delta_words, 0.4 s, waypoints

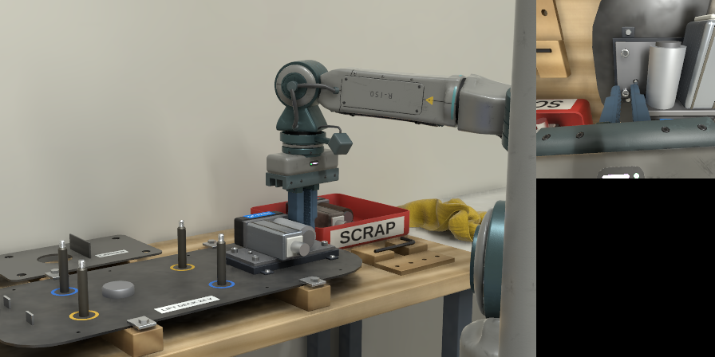R 52 329 1306, 0 100 -1, -75 0 -67, 13. Camera 1192, 0 19 98, 100 0 0

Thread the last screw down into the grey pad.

R right 0 close 13
